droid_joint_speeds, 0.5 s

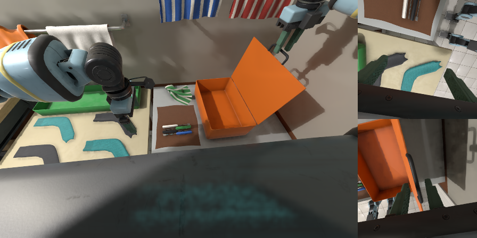R joints 125 50 -97 70 92 -104 17, 547 -439 1163, 0 -13 -99, 3 -99 13, 30. L joints 107 38 -91 119 91 -89 -9, 391 132 1025, 1 0 -100, -100 0 -1, 110. Torso joints 485. Base. Head -6 57. Camera 125 -7 1393, 54 -5 -84, -10 -99 0

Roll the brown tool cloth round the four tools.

[0.08, -0.04, 0.14, 0.16, 0.13, -0.15, -0.02, 0.73, 0.00, 0.00, 0.00, 0.00, 0.00, 0.00, 0.00, 0.00, 0.000, 0.000, 0.000, 0.000, 0.00, 0.00]
